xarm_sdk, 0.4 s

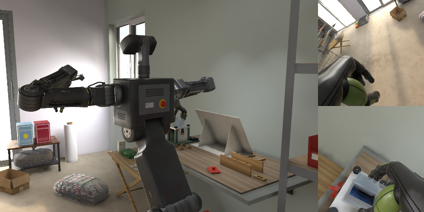R 350 -590 180, 19 0 -98, -12 -99 -3, 65, tips 15 7 125, 24 86 126, 7 87 125, -10 41 63, -21 39 58. L 329 328 353, 0 1 -100, -94 -34 -1, 9, tips 15 -29 124, 15 -64 125, 7 -44 74, -10 -40 66, -22 -39 60. Base. Camera -1078 852 571, 75 -65 -14, -66 -75 0
right.set_servo_cartesian([349.9, -589.8, 179.6, -178.4, -11.0, -7.2])
right.set_gripper_position(572)
right.move_thumb(15.3, 7.0, 124.6)
right.move_index(23.7, 86.4, 125.7)
right.move_middle(6.7, 86.8, 125.3)
right.move_ring(-9.9, 41.3, 63.4)
right.move_little(-21.3, 38.9, 57.5)
left.set_servo_cartesian([329.2, 328.0, 353.1, -179.7, 0.2, -70.4])
left.set_gripper_position(84)
left.move_thumb(15.1, -29.5, 124.2)
left.move_index(15.4, -64.1, 125.4)
left.move_middle(6.6, -43.9, 74.3)
left.move_ring(-10.2, -40.0, 65.6)
left.move_little(-21.7, -38.9, 59.5)
base.move(0.0, 0.0, 0.0)

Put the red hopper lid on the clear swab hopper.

right.set_servo_cartesian([350.2, -589.7, 218.1, -178.5, -11.2, -6.8])
right.move_thumb(15.5, 6.8, 124.6)
right.move_index(23.7, 86.7, 125.6)
right.move_middle(6.7, 86.6, 125.3)
right.move_ring(-9.8, 40.1, 65.7)
right.move_little(-21.1, 39.3, 59.2)
left.set_servo_cartesian([329.2, 327.9, 353.1, -179.7, 0.2, -70.4])
left.set_gripper_position(82)
left.move_thumb(15.0, -29.7, 124.1)
left.move_index(15.4, -63.8, 125.3)
left.move_middle(6.6, -43.9, 74.4)
left.move_ring(-10.2, -39.9, 65.7)
left.move_little(-21.7, -39.7, 58.7)
